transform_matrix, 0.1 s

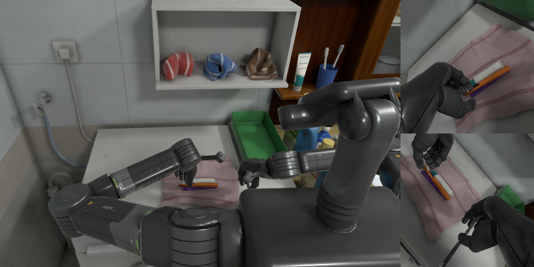R 400 31 76, 9 4 -99, 92 39 10, 20, tips 15 30 124, 21 64 125, 4 64 125, -12 65 121, -28 67 109. L 437 220 64, -3 0 -100, -100 0 3, 16, tips 15 -31 123, 21 -62 125, 4 -63 125, -12 -65 122, -27 -67 109. Base. Camera -301 249 786, 81 -7 -58, -6 -100 3
right matrix: -0.392 0.916 0.090 0.400 0.920 0.389 0.044 0.031 0.006 0.100 -0.995 0.076; gripper: 0.020; thumb: 0.015 0.030 0.124; index: 0.021 0.064 0.125; middle: 0.004 0.064 0.125; ring: -0.012 0.065 0.121; little: -0.028 0.067 0.109
left matrix: -0.001 -1.000 -0.030 0.437 -1.000 0.001 -0.002 0.220 0.002 0.030 -1.000 0.064; gripper: 0.016; thumb: 0.015 -0.031 0.123; index: 0.021 -0.062 0.125; middle: 0.004 -0.063 0.125; ring: -0.012 -0.065 0.122; little: -0.027 -0.067 0.109
base: 0.000 0.000 0.000

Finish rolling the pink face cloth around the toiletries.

right matrix: -0.335 0.939 0.075 0.393 0.942 0.333 0.030 0.042 0.003 0.080 -0.997 0.071; thumb: 0.015 0.029 0.124
left matrix: 0.000 -1.000 -0.006 0.428 -1.000 0.000 0.003 0.235 -0.003 0.006 -1.000 0.063; gripper: 0.020; thumb: 0.015 -0.029 0.124; index: 0.021 -0.064 0.125; middle: 0.004 -0.064 0.125
